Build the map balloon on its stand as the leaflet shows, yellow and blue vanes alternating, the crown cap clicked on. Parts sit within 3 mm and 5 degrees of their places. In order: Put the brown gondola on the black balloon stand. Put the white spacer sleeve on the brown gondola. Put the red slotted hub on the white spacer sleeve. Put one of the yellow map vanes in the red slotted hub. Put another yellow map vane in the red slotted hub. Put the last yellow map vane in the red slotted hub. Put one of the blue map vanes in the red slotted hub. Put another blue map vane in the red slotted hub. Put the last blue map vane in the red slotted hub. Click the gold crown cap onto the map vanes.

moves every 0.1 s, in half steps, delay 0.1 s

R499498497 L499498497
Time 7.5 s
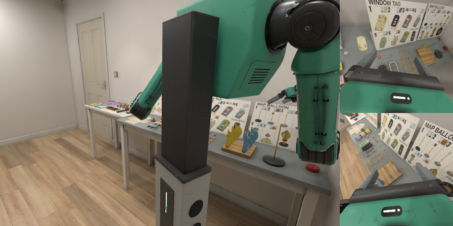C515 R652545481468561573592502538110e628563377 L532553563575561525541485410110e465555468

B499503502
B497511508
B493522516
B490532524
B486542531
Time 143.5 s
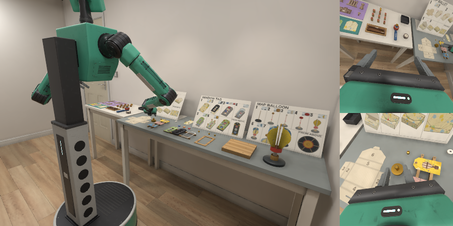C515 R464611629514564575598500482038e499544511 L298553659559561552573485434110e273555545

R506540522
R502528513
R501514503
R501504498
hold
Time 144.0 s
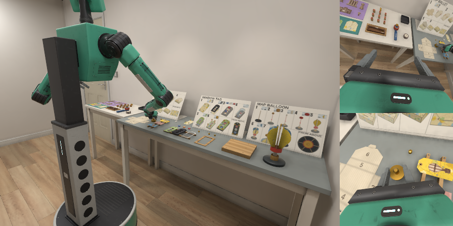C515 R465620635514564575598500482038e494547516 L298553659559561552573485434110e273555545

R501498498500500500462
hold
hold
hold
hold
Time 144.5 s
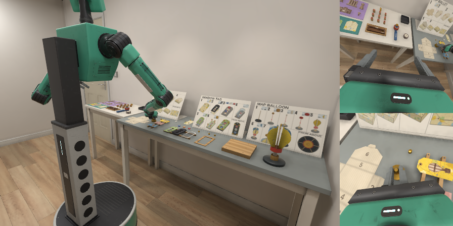C515 R465621634514565575598500482015e494547516 L298553659559561552573485434110e273555545

hold
R500474496
R505452491
R525446473500506500500
R545454450500514500500
R561460429502522501500
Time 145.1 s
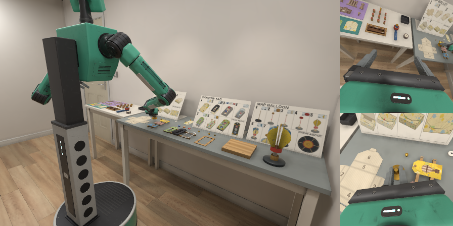C515 R468612631516565574598500479015e498544514 L298553659560561552573485433110e273555545

R572462419503526499500
R577462413501526498500
R577462413500526500500
R575464414500528500500
R575464414500528500500
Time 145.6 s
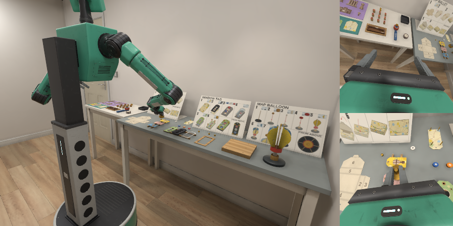C515 R487602610532564569590500457015e507538494 L298553659559561552573485434110e273555545

R575462414501526498500
R576462412500526500500
R575462414500528500500
R576464412500528500500
R576462412501526498500
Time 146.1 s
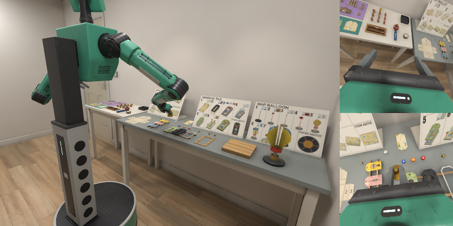C515 R507593587548565559577500436015e513528475 L298553659559561552573485433110e273555545

R573462413501526498500
R574462411500528500500
R574462411500528500500
R573464413498526499500
R571462412498526499500
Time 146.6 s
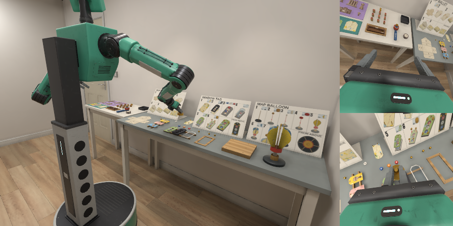C515 R527583564561564546560501420015e518511459 L298553659559561552573485433110e273555545

R571462412500526500500
R571462412500528500500
R571462412500528500500
R572460410500528500500
R572462410500526500500
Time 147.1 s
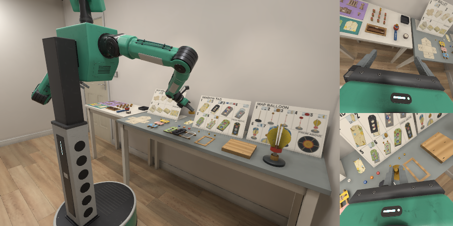C515 R546573541570565529538500408015e519492448 L298553659559561552573485434110e273555545

R569462411500526500500
R567462414500526500500
R566464416500526500500
R555470428498522499500
R543474441498518499500
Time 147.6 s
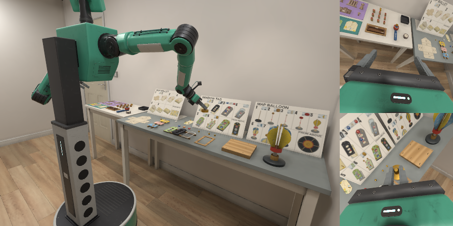C515 R565564519575565512516500401015e518471441 L298553659559561552573485434110e273555545

R527482460500512500500
R519486474501508498500
hold
R500496496
hold
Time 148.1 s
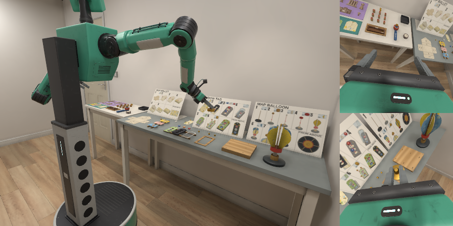C515 R571561511577564506508500400015e516465439 L298553659559561552573485434110e273555545

hold
hold
hold
R496498500
R495498501
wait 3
B500498500
B499490500
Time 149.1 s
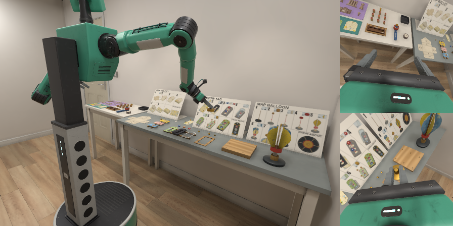C515 R571561512577564506508500400015e516465439 L298553659559561552573485434110e273555545

B499479500
B498468500
B497459500
B496450500
B496442500
